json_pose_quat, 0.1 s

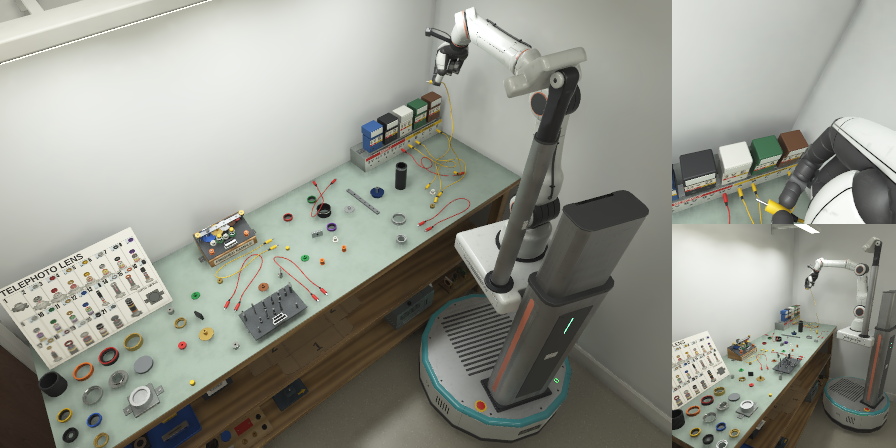R 640 86 1246, -3 27 -96, 89 -42 -15, 0, tips 25 54 154, 26 80 156, 10 64 89, -15 61 79, -31 59 72. Base. Camera -755 822 2110, 68 -15 -72, -28 -96 -7
{"arm": {"position": [0.640, 0.086, 1.246], "rotation": [0.124, -0.842, -0.522, -0.059], "gripper": 0.000, "thumb": [0.025, 0.054, 0.154], "index": [0.026, 0.080, 0.156], "middle": [0.010, 0.064, 0.089], "ring": [-0.015, 0.061, 0.079], "little": [-0.031, 0.059, 0.072]}, "base": [0.000, 0.000, 0.000]}

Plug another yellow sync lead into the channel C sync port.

{"arm": {"position": [0.656, 0.104, 1.190], "rotation": [0.129, -0.864, -0.483, -0.058], "thumb": [0.026, 0.061, 0.151], "index": [0.028, 0.072, 0.152], "ring": [-0.014, 0.061, 0.079], "little": [-0.030, 0.059, 0.073]}}
